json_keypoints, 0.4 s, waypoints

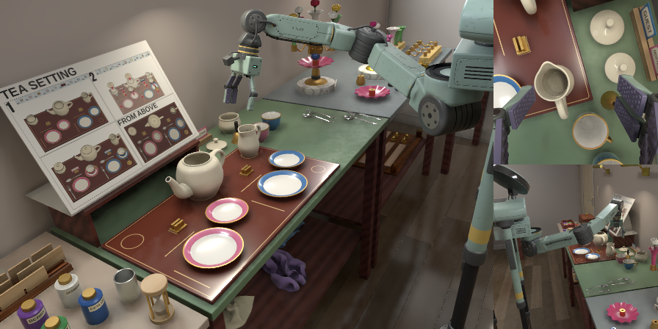R 813 63 173, 11 31 -94, 94 -34 0, 90. Base. Camera 120 1090 643, 49 -72 -49, -85 -51 -9
{"arm": {"points": [800.0, 25.6, 286.4, 761.6, 81.6, 173.2, 865.0, 43.9, 173.0]}, "base": [0.0, 0.0, 0.000]}

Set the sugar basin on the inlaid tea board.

{"arm": {"points": [863.5, -110.0, 219.6, 842.6, -24.0, 117.6, 948.7, -87.9, 117.2]}, "base": [-0.2, -0.2, 0.000]}
